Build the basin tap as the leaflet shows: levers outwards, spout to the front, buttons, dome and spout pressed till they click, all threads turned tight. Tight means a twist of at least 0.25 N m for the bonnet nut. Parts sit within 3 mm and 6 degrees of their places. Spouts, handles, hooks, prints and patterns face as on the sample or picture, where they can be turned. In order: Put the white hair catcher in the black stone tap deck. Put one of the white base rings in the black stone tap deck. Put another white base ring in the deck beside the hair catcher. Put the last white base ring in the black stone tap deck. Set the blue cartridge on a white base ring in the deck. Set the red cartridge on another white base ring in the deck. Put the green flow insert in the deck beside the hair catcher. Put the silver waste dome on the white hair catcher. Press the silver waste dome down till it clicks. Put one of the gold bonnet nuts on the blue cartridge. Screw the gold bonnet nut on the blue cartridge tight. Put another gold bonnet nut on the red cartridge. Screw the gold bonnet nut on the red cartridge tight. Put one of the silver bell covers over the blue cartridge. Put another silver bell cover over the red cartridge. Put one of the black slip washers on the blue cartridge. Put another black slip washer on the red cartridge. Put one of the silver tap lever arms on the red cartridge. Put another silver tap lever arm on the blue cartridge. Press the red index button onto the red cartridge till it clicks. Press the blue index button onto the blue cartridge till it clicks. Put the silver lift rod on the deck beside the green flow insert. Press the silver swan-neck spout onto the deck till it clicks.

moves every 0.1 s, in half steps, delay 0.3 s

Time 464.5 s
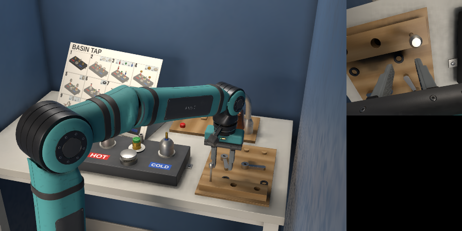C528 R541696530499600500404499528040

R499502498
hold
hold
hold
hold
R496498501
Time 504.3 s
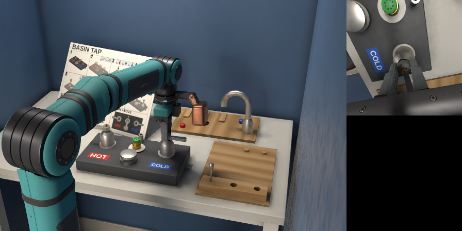C528 R496682555500600500528500596024

hold
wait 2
R498486499
R498464499
R500444506500496500500
R506434519500490500500
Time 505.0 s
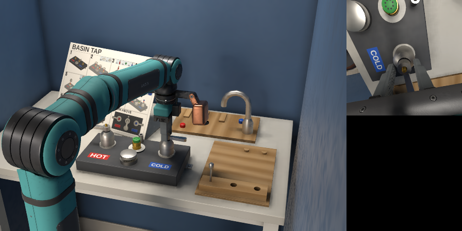C528 R496681555500600500528500596035

R512442547500480500500
R522460579500468500500
R526482603500458500503
R529498612500450500500
R528508611500448500500
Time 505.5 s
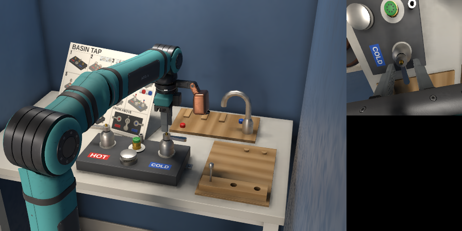C528 R497671559500600500522500597035

R528514606502446500500
R526518602502446500500
R525522598502446500500
R524526597502448500500
R525534596500448500500
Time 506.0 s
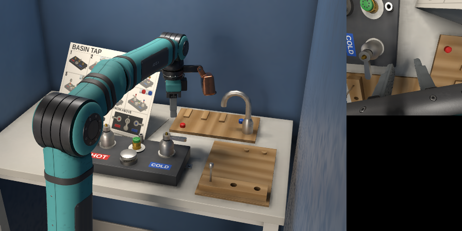C528 R503672583500600500485500599038

R526544594500448500500
R525558591500446500500
R522572581502450501500
R516584566502454501500
R511582545502464501500
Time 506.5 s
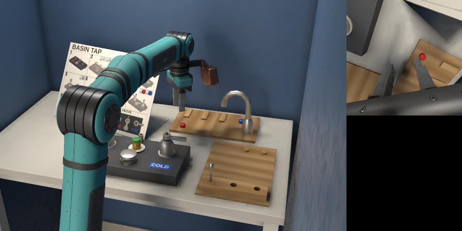C528 R507678600500600499454501589038

R505572526501474498500
R502552513501484498500
hold
hold
hold
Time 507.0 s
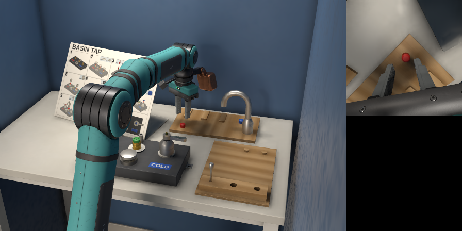C528 R510695611500600500431500573038

R499498499
hold
R499500499
R497514497
R494530497
R494538497
R496534499
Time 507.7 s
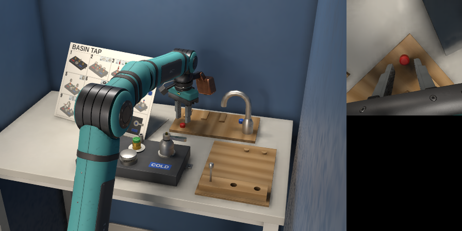C528 R510696612500600500430500572038

R499522499
hold
hold
hold
R499498499500500500462
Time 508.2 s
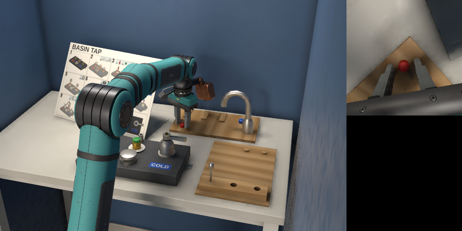C528 R510703611500600500430500572038

hold
hold
hold
hold
hold
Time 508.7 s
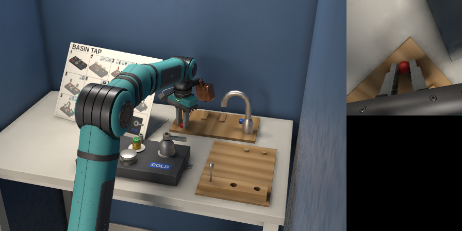C528 R510703611500600500430500572020

R499476496
R496456490500498500500
R488436466500494500500
R479430435500490500500
R478434400500486500500
R480442374500486500500
R477448362500482500500
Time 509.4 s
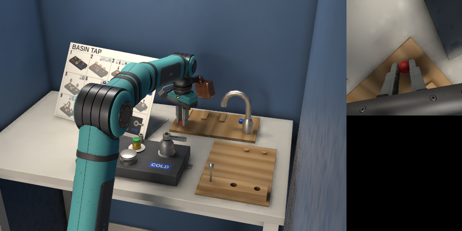C528 R509697609500600500429500571020

R467452360500480500500
R453454364500476500500
R435454370500474500500
R417454385500472500500
R396452402500470500500
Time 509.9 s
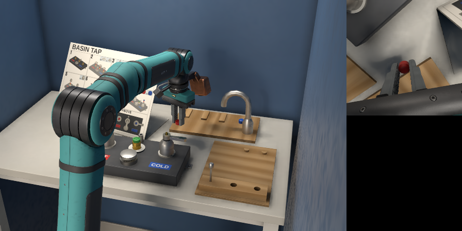C528 R504687585500600501422500562020

R379452429498470501500
R367454454498470501500
R359458479498474501500
R357462499500476500500
R359468517501480502500
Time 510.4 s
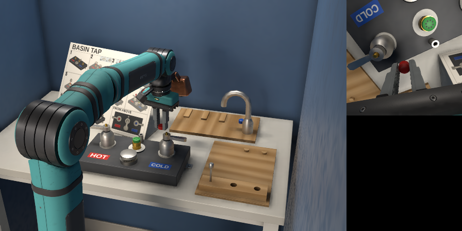C528 R486678565501600501411500546020

R367476529501484502500
R380484532501488502500
R394490529501490502500
R418502519501492502500
R440512509
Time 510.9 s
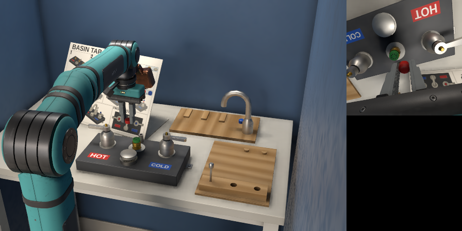C528 R457671567501600500405501531020

R465512500
R480508497
hold
hold
hold
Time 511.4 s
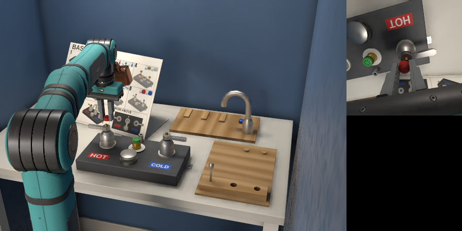C528 R445673569500600500404500528020

R502508499
R502518499
R502524499
R502524499
R502520499
R501518498
